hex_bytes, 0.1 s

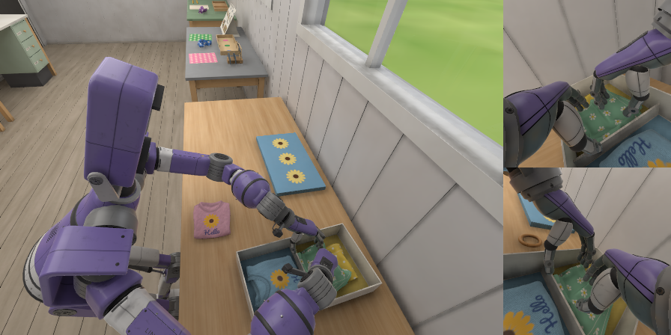R 235 761 324, 3 98 19, 62 -17 76, 36, tips 15 21 124, 21 72 126, 4 72 125, -12 72 122. L 217 759 383, 16 95 -27, -98 13 -13, 71, tips 15 -4 124, 21 -90 126, 4 -90 125, -12 -89 122. Base. Camera 841, 3 70 71, 100 -4 0

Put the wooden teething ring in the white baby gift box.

8067F77A4800800800A008008008008008008008008008008008008008147F979D7F07F881B0AF7FF8257F4800811801800800800800800800800800800
